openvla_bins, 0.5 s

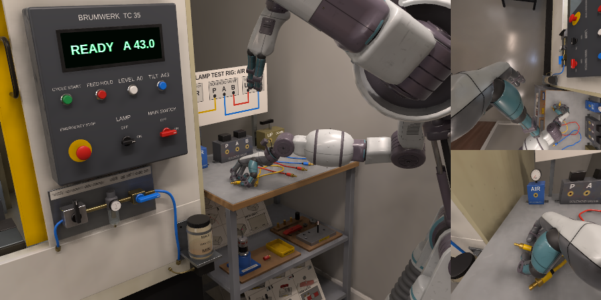R 50 141 1735, -46 88 -9, -56 -21 80, 17, tips 25 32 133, 26 84 135, 8 55 93. L 103 -241 1205, 10 43 90, 36 -86 37, 119, tips 21 14 152, 30 -130 154, 6 -130 154. Base. Camera 645, -5 -95 -29

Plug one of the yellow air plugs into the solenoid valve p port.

129 128 129 128 128 128 22 129 132 128 128 124 127 129 128 128 128 128 128 128 128 128 255 128 128 128 128 128 128 128 128 128 128 128 128
